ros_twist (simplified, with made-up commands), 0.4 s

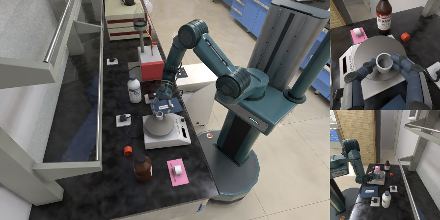R 405 -202 110, 70 50 -52, 60 -80 5, 27, tips 0 -23 123, 10 17 123, -10 19 123. Camera 760 265 765, -43 -52 -73, -77 63 1

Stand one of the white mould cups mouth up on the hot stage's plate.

twist: {linear: {x: 0.000, y: 0.001, z: -0.004}, angular: {x: 0.00, y: 0.00, z: 0.00}}
gripper: {position: 0.032}
thumb: {thumb_x: 0.000, thumb_y: -0.015, thumb_z: 0.002}
index: {index_x: 0.000, index_y: 0.009, index_z: 0.000}
middle: {middle_x: 0.000, middle_y: 0.015, middle_z: 0.003}
